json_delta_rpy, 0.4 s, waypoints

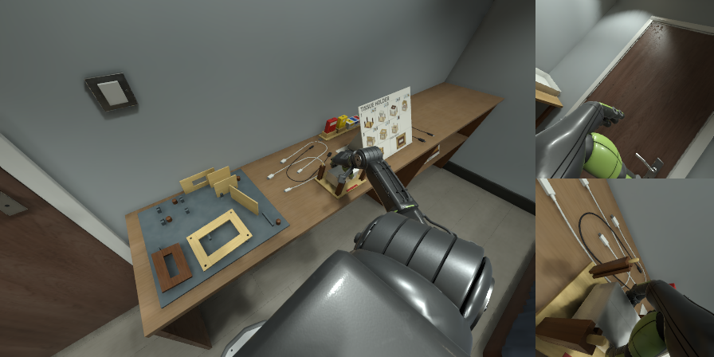R 333 -691 64, -5 -45 -89, 99 -10 -1, 69, tips 15 6 125, 24 89 126, 7 89 126, -10 43 56, -22 41 51. L 254 436 388, 90 -44 0, -42 -85 -33, 96, tips 15 12 123, 21 -106 124, 4 -106 125, -13 -107 122, -28 -104 102. Base. Head -40 45. Camera 80 -54 632, 54 -45 -71, -64 -77 0

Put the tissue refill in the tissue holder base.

{"right": {"position": {"x": -0.5, "y": -0.1, "z": -8.2}, "grip": 0.74, "thumb": {"thumb_x": -0.3, "thumb_y": -2.2, "thumb_z": -0.1}, "index": {"index_x": 0.0, "index_y": 2.0, "index_z": 0.0}, "middle": {"middle_x": 0.0, "middle_y": 2.0, "middle_z": 0.0}, "ring": {"ring_x": -0.4, "ring_y": -0.5, "ring_z": -0.2}, "little": {"little_x": 0.8, "little_y": -0.8, "little_z": 0.4}}, "left": {"position": {"x": -0.1, "y": 0.1, "z": 0.0}, "rotation": {"roll": -0.1, "pitch": 0.0, "yaw": 0.0}}, "base": {"forward": -0.1, "left": -0.1, "turn_left": 0.0}, "head": {"pan": 0.1, "tilt": 0.0}}
